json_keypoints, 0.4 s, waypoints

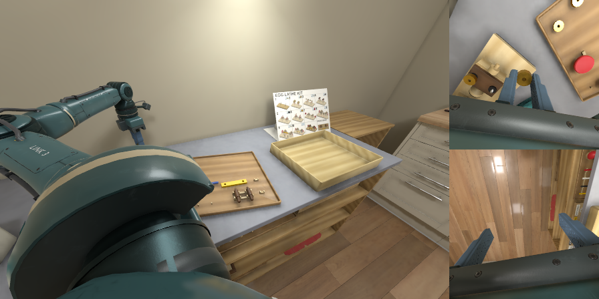R 479 -95 334, 0 0 -100, 0 100 0, 110. L 65 719 161, 0 0 -100, 32 -95 0, 23. Base. Head 57 34. Camera 77 74 495, 45 69 -56, 84 -54 0
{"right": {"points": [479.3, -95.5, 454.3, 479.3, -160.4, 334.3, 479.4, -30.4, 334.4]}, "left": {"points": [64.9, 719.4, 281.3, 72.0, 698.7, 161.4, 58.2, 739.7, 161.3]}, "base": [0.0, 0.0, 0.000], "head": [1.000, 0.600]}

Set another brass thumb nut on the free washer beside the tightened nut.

{"right": {"points": [480.0, -95.5, 454.5, 479.8, -160.5, 334.5, 480.0, -30.5, 334.5]}, "left": {"points": [-23.2, 746.2, 272.2, -17.6, 737.9, 152.2, -29.0, 754.5, 152.2]}, "base": [-0.1, 0.0, 0.000]}
